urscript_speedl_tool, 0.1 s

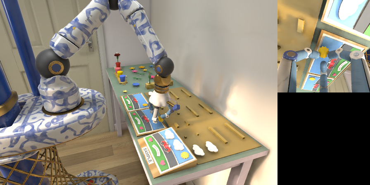R 73 445 634, -7 99 9, -99 -5 -13, 23, tips 0 -20 132, 17 10 132, -16 9 132. Base. Camera 470, -1 44 90, 100 3 0

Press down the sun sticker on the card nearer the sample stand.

speedl(in_tool([0.039, 0.023, 0.031, 0.00, 0.00, 0.00]), a=5)
rq_move(215)
set_thumb([0.000, 0.000, 0.000])
set_index([0.000, 0.000, 0.000])
set_middle([0.000, 0.000, 0.000])
set_base([0.000, 0.000, 0.00])
